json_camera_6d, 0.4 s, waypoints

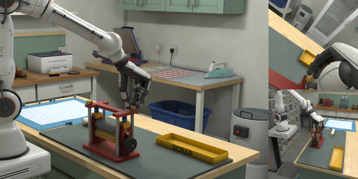R -8 58 1713, -1 98 21, 76 -12 64, 17, tips 23 47 176, 33 85 177, 9 86 177, -15 61 80, -31 59 72. Base. Camera 660, 1 -98 -21
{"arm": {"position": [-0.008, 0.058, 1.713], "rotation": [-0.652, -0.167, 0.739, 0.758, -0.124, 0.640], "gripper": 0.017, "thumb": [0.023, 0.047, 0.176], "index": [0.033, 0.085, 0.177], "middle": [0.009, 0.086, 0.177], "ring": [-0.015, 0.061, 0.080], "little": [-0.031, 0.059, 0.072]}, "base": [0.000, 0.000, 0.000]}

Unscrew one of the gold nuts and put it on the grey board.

{"arm": {"position": [-0.004, 0.058, 1.713], "rotation": [-0.892, -0.100, 0.440, 0.451, -0.190, 0.872], "gripper": 0.004, "thumb": [0.020, 0.050, 0.175], "index": [0.033, 0.084, 0.177], "middle": [0.009, 0.086, 0.177], "ring": [-0.015, 0.059, 0.086], "little": [-0.030, 0.057, 0.079]}, "base": [0.000, 0.000, 0.000]}
